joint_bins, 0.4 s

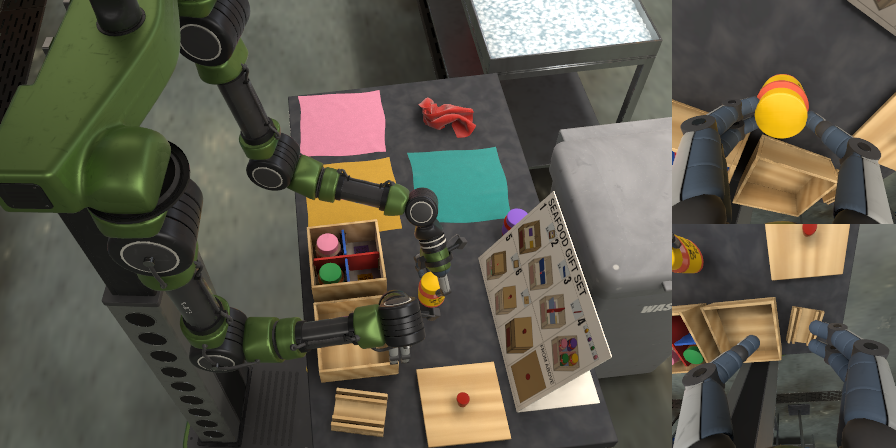R joints -3 -4 110 42 -106 96, 422 -133 245, 0 0 -100, 16 -99 0, 54, tips 0 -36 145, 12 35 147, -12 35 146. L joints -10 4 78 36 -59 116, 508 93 102, 0 0 -100, 49 -87 0, 46, tips 0 30 144, 12 -33 146, -12 -33 146. Torso joints 843. Base. Camera 429 -766 1566, -9 57 -81, 100 7 -7

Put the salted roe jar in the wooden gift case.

128 128 128 128 128 128 109 128 128 128 128 128 128 128 128 128 127 112 180 112 106 164 63 128 128 128 128 128 128 128 128 128 128 128 128 128
